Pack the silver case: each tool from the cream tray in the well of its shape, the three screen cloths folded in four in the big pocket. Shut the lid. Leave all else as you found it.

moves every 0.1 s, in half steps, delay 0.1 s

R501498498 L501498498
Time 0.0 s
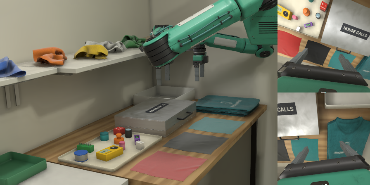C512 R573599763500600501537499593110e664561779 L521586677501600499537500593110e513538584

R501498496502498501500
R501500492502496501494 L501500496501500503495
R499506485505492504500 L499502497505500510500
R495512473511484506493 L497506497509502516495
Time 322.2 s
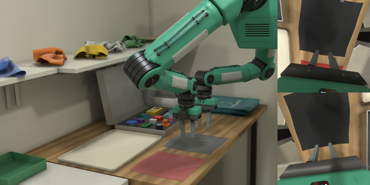C512 R562638670496600494416500554034e644581721 L542638633504600506584500446034e497551553

R500538500 L501544492
R500532500 L500536494
R503522499 L501526498
R503512499 L501514498
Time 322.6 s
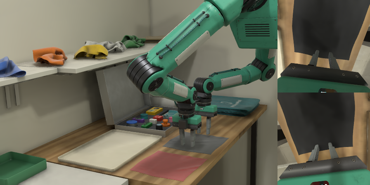C512 R562645670496600494416500554034e644582720 L541645632504600506584500446034e499553553

L503506499
hold
L502500501
hold
hold
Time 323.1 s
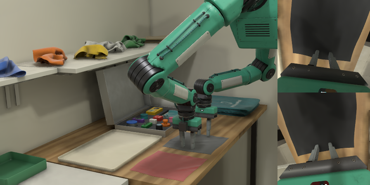C512 R562646670496600494416500554034e645582719 L542647632504600506584500446034e500554553

R502500501
R500502500 L501500498
R501504498 L501502498
R501504498 L503504499
L502504501
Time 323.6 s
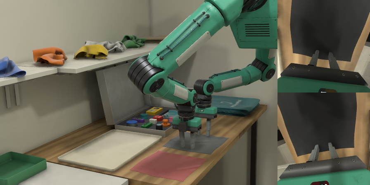C512 R562647670496600494416500554034e644582719 L542647632504600506584500446034e500554553

R503502499 L502504501
R503504499500500500495 L502504501500500500495
R500504500 L501504498
R500506500
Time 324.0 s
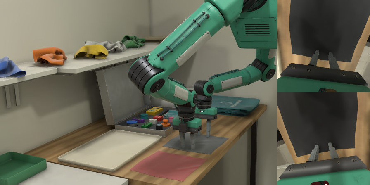C512 R562647670496600494416500554029e645582719 L542648632504600506584500446030e500555553

R503504499
R503504499500500500495 L500504500499500502495
hold
hold
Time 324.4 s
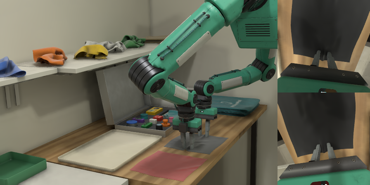C512 R562647670496600495416499554024e644582719 L542648632504600506584500446024e500555554

R502502501498500499500
R502502501498500499495 L501504498500500500495
hold
R503504499 L500502500
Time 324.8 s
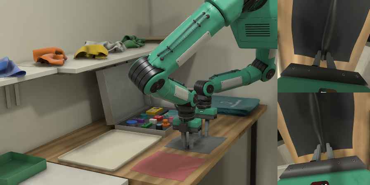C512 R562647670496600494416500554019e644582719 L542648632504600505584499446019e500555554

hold
L500504500
R503502499
R503502499500500500495 L501504498502500501495
R503504499
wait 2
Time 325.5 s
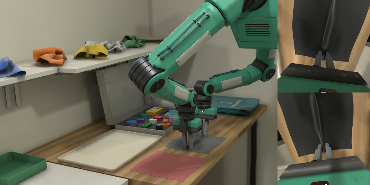C512 R562647670496600495416499554014e645582719 L542648632504600506584500446014e500555553

hold
hold
L500502500
R503502499
L500504500
hold
R503504499
hold
hold
hold
hold
hold
hold
R503502499 L501502498
hold
R503504499 L500504500
hold
hold
hold
hold
R503502499
hold
R503504499
hold
L501502498
hold
L500504500
hold
hold
R503502499
hold
R503504499
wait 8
R503502499
hold
R503504499 L501502498
hold
L500504500
hold
R503504499498500499493 L501504498500500500493
R503504499498500499493 L501504498500500500493
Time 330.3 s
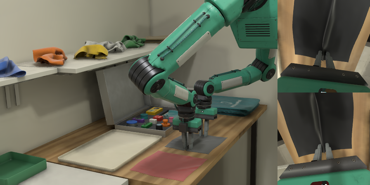C512 R562647670496600494416499554014e645582719 L542648632504600506584500446014e500555553

R503504499500500500494 L500504500500500500493
hold
L501504498499500502495
R502502501500500500495
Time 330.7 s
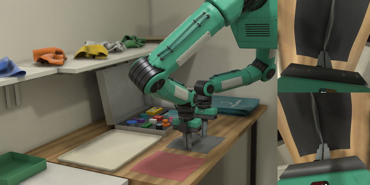C512 R562647670496600494416499554004e645582719 L542648632504600506584500446002e500555554

hold
R502504501
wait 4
R502500501499500497500 L501500498
R502496501 L501496498
R503486499 L500486500
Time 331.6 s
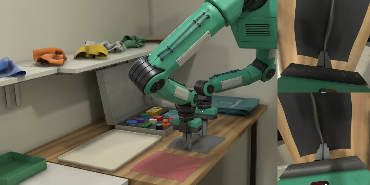C512 R562647670497600494416501554002e644582719 L542648632504600506584500446002e500555553

R503474499 L502474501
R503468499 L504466499
R501464498 L503466497
R503460497 L505462498
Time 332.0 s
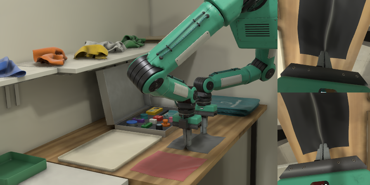C512 R562643670497600494416501554002e644582720 L542644632504600506584500446002e499553553

R506458496 L505458498
R508456496 L508456496
R508456496 L510456495
R508456494 L511456493
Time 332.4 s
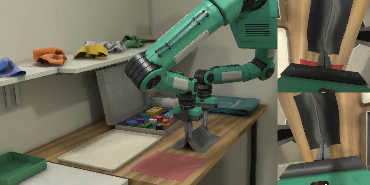C512 R563634669497600494416501554002e644581721 L543635631504600506584500446002e498551551

R511456493 L512456491
R516456491 L517456489
R522458486 L522458486e491486495
R528462482 L527462484501500498500e493488495
